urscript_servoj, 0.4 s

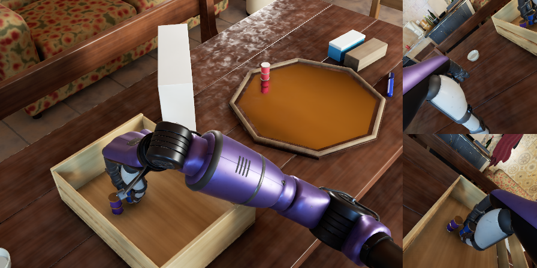R joints 91 21 -44 80 31 -92 38, 1059 -244 821, 12 -2 -99, 99 -7 12, 19, tips 26 58 218, 37 106 220, 7 101 219, -22 97 213, -48 101 191. L joints 94 26 -43 109 49 -117 54, 818 196 901, 0 0 -100, -100 0 0, 168, tips 26 19 216, 37 -182 218, 7 -183 219, -22 -184 213, -49 -181 180. Torso joints 143. Camera 292 199 1790, 54 -51 -67, -72 -69 -5
servoj([1.5799, 0.3579, -0.7663, 1.4014, 0.5450, -1.5990, 0.6643]) # right
rq_move(226) # right
set_thumb([0.026, 0.058, 0.218]) # right
set_index([0.037, 0.106, 0.220]) # right
set_middle([0.007, 0.101, 0.219]) # right
set_ring([-0.022, 0.097, 0.213]) # right
set_little([-0.048, 0.101, 0.191]) # right
servoj([1.6449, 0.4500, -0.7568, 1.9015, 0.8602, -2.0341, 0.9452]) # left
rq_move(0) # left
set_thumb([0.026, 0.019, 0.216]) # left
set_index([0.037, -0.182, 0.218]) # left
set_middle([0.007, -0.183, 0.219]) # left
set_ring([-0.022, -0.184, 0.213]) # left
set_little([-0.049, -0.181, 0.180]) # left
set_torso([0.143])

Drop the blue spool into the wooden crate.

servoj([1.5617, 0.3602, -0.7646, 1.4068, 0.5404, -1.5861, 0.6684]) # right
rq_move(220) # right
set_thumb([0.026, 0.056, 0.218]) # right
set_index([0.036, 0.108, 0.220]) # right
set_middle([0.007, 0.104, 0.219]) # right
set_ring([-0.022, 0.100, 0.213]) # right
set_little([-0.048, 0.104, 0.191]) # right
servoj([1.6437, 0.4503, -0.7574, 1.9020, 0.8593, -2.0333, 0.9454]) # left
